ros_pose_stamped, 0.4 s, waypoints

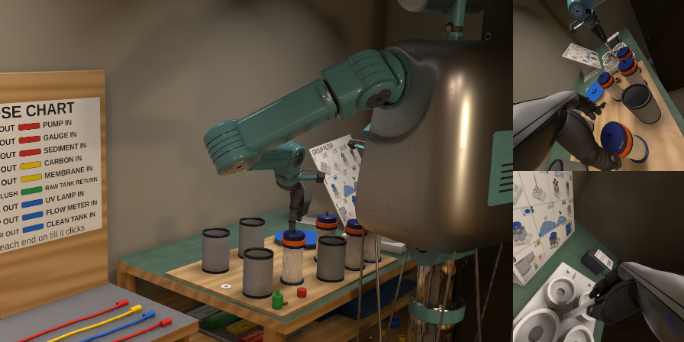R 514 -346 173, 1 1 -100, 21 -98 -1, 9, tips 15 34 124, 23 58 125, 6 57 124. L 365 140 174, 0 0 -100, -71 70 0, 77, tips 15 -1 124, 24 -92 125, 6 -93 125. Base. Camera -933 1183 658, 80 -56 -21, -57 -82 3
right_pose: {position: {x: 0.5136, y: -0.3457, z: 0.1733}, orientation: {x: -0.994, y: -0.105, z: -0.005, w: 0.005}}
right_gripper: {position: 0.0087}
right_thumb: {thumb_x: 0.0146, thumb_y: 0.0336, thumb_z: 0.1243}
right_index: {index_x: 0.0234, index_y: 0.0577, index_z: 0.1250}
right_middle: {middle_x: 0.0056, middle_y: 0.0568, middle_z: 0.1242}
left_pose: {position: {x: 0.3650, y: 0.1396, z: 0.1743}, orientation: {x: -0.386, y: 0.922, z: 0.002, w: 0.000}}
left_gripper: {position: 0.0765}
left_thumb: {thumb_x: 0.0149, thumb_y: -0.0011, thumb_z: 0.1244}
left_index: {index_x: 0.0236, index_y: -0.0923, index_z: 0.1251}
left_middle: {middle_x: 0.0060, middle_y: -0.0928, middle_z: 0.1254}
base: {forward: 0.0000, left: 0.0000, turn_left: 0.000}

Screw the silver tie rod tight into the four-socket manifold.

right_pose: {position: {x: 0.5135, y: -0.3452, z: 0.1734}, orientation: {x: -1.000, y: -0.005, z: 0.001, w: -0.001}}
right_gripper: {position: 0.0121}
right_thumb: {thumb_x: 0.0156, thumb_y: 0.0326, thumb_z: 0.1243}
right_index: {index_x: 0.0233, index_y: 0.0609, index_z: 0.1250}
right_middle: {middle_x: 0.0056, middle_y: 0.0589, middle_z: 0.1242}
left_pose: {position: {x: 0.3650, y: 0.1394, z: 0.1743}, orientation: {x: -0.386, y: 0.922, z: 0.002, w: 0.000}}
left_gripper: {position: 0.0770}
left_thumb: {thumb_x: 0.0150, thumb_y: -0.0007, thumb_z: 0.1243}
left_index: {index_x: 0.0236, index_y: -0.0925, index_z: 0.1251}
left_middle: {middle_x: 0.0060, middle_y: -0.0930, middle_z: 0.1254}
base: {forward: -0.0001, left: -0.0001, turn_left: 0.000}
